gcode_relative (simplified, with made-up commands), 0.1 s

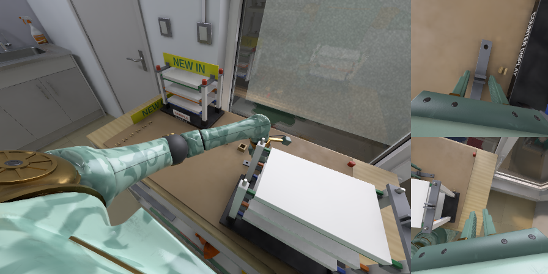R 402 -352 351, 42 0 -91, 43 -88 19, 15. L 549 47 33, 5 -34 -94, -99 -15 0, 42. Base. Head 34 45. Camera 122 46 560, 58 40 -71, 57 -82 0

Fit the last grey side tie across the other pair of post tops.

T2 G91 G1 X0.8 Y-0.2 Z-0.2 A0.0 B0.0 C0.0 S0.0
